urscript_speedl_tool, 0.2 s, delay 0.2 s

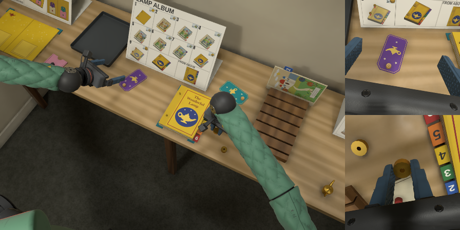R 143 1136 523, 0 100 0, -78 0 62, 24. L -271 1013 734, 55 57 60, 74 0 -68, 110. Base. Camera 1193, -3 89 46, 100 3 0

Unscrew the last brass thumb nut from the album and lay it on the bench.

speedl(in_tool([0.000, -0.001, 0.040, 0.02, 0.01, 0.09]), a=5) # right
rq_move(255) # right
speedl(in_tool([0.000, -0.001, 0.004, 0.00, 0.00, 0.00]), a=5) # left
rq_move(0) # left
set_base([0.000, 0.000, 0.00])
